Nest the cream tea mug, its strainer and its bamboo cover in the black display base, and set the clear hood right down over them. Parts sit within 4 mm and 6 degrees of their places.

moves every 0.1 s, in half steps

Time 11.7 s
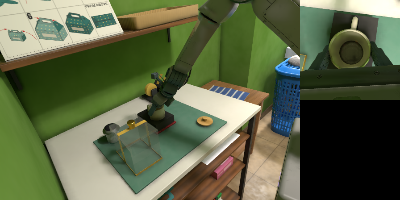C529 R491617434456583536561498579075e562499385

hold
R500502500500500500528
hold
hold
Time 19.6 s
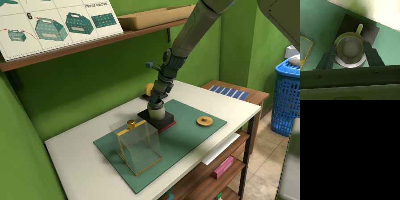C529 R491606434457588520539498592057e561494375

R500524500
R502516500
R500508500
hold
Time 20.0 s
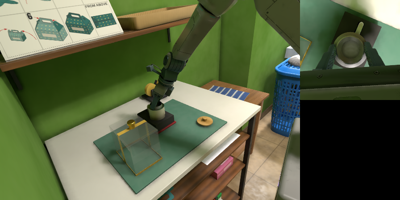C529 R491609434457588520539498592057e561495377

hold
R500500500500500500527
hold
hold
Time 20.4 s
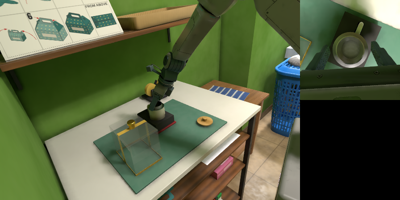C529 R491609434457588520539497592084e560495377

hold
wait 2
R528484493
R556472488500502500500
R582474487502516502500
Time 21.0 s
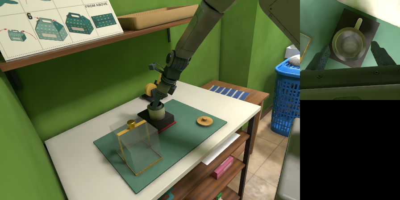C529 R496606432457588521539498592084e565492376

R590494488502528504480
R592512488500536504500
R594516490500538504500
R592520490502540504500
